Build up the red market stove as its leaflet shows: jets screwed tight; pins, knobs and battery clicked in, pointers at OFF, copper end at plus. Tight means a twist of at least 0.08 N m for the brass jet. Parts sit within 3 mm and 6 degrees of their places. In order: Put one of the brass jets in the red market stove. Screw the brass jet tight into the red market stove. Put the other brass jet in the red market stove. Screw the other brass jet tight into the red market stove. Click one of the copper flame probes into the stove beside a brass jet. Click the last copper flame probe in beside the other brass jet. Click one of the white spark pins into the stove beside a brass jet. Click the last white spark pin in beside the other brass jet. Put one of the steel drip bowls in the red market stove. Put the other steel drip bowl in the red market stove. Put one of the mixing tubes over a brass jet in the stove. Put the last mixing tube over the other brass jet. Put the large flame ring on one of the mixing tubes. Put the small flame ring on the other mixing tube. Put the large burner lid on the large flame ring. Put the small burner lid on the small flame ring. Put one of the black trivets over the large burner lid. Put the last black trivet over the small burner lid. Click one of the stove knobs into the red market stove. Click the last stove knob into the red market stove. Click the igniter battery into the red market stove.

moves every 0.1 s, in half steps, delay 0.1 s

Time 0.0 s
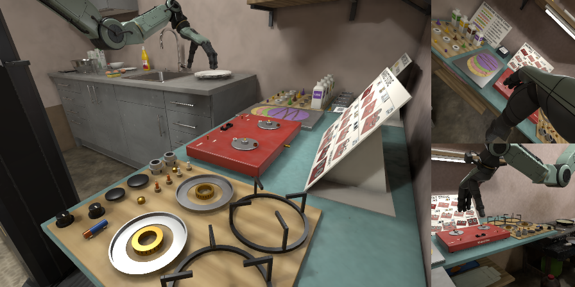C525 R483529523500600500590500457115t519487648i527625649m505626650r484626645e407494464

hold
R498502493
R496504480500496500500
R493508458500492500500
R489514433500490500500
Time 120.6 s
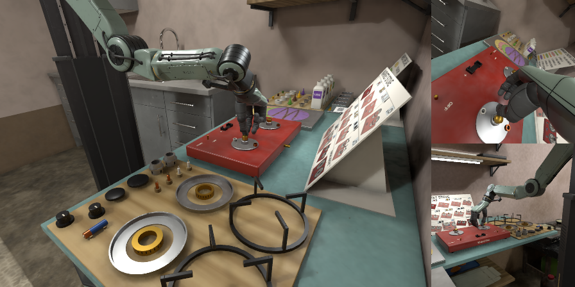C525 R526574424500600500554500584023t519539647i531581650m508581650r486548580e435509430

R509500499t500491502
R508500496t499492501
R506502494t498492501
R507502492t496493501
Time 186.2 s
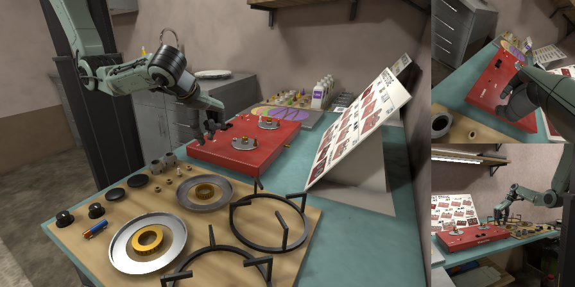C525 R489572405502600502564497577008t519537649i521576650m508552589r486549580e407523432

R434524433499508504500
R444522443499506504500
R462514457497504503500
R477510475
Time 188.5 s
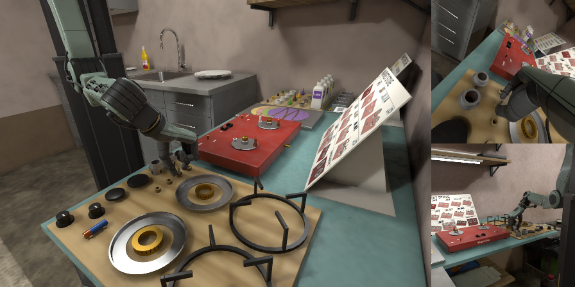C525 R472586387500600500569500572006t519538649i521575650m508552589r486549580e400524428

Rt500504500i501495500
Rt500504500i501495500
Rt500504500i500495500
Rt500500499i500497500
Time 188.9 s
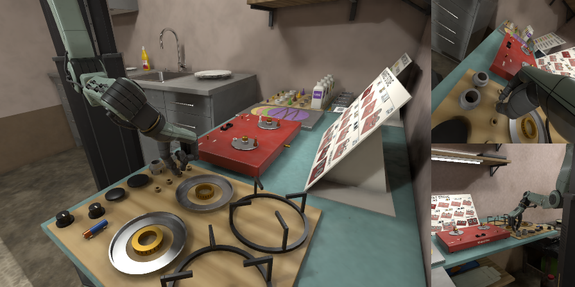C525 R472586387500600500569500572000t520543649i522569650m508552589r486549580e400524428

Rt501505498i501495498m500500499r500500499
Rt501510497i502490496m500500496r500500496
Rt501515496i502487495
Rm500500496r500500496
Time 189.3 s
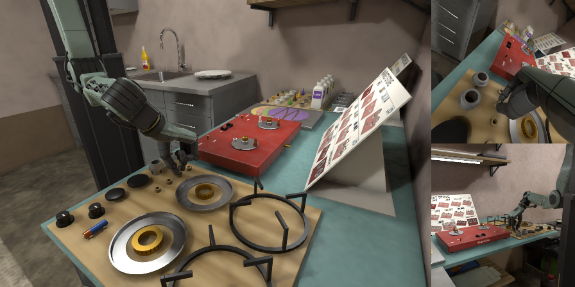C525 R472586387500600500569500572000t519544648i522566650m508552588r486549579e400524428

Rm500500496r500500497
Rt502513496i502487495m500500496r500500497
Rm500500496r500500497
Rm500500496r500501497
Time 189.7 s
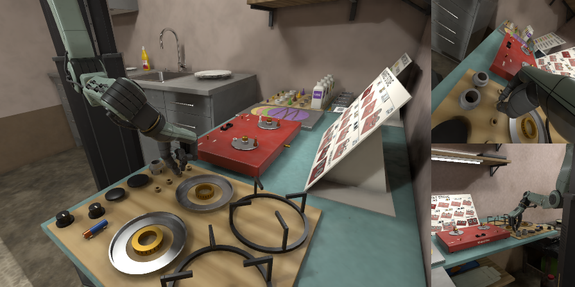C525 R472586387500600500569500572000t519545648i522567650m508552583r486549574e400524428

R500494500
R500488500m500500497r500501497
R500480500t503513496m500501497r500501497
R500474500
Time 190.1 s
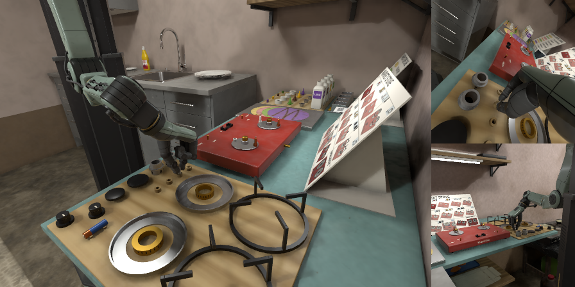C525 R472584387500600500569500572000t519545648i522566650m508553579r486550571e400524428

R500476500
R500482500m500501499r500501499
hold
hold
